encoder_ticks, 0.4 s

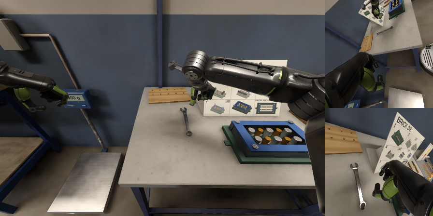R joints 107 29 -92 95 70 -106 104, 535 -154 130, -1 1 -100, 72 -69 -1, 14, tips 17 26 106, 17 67 108, 6 43 75, -10 40 66, -21 39 59. L joints 98 77 -65 95 118 -92 -32, 405 362 200, 0 0 -100, -51 86 0, 13, tips 17 -27 106, 18 -67 107, 7 -44 74, -10 -40 66, -21 -39 59. Torso joints 307. Base. Camera 108 2 438, 78 0 -62, 0 -100 0
3263,2378,1001,3131,2843,845,3228,14,17,26,106,17,67,108,6,43,75,-10,40,66,-21,39,59,3168,2927,1306,3134,3391,1000,1679,13,17,-27,106,18,-67,107,7,-44,74,-10,-40,66,-21,-39,59,307,0,0,2048

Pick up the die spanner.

3287,2193,806,2907,3008,847,3529,16,17,25,107,17,68,108,6,43,75,-10,40,65,-21,39,60,3169,2926,1306,3135,3391,1000,1681,14,17,-27,106,18,-67,107,7,-44,74,-10,-40,66,-21,-39,59,307,0,0,2048
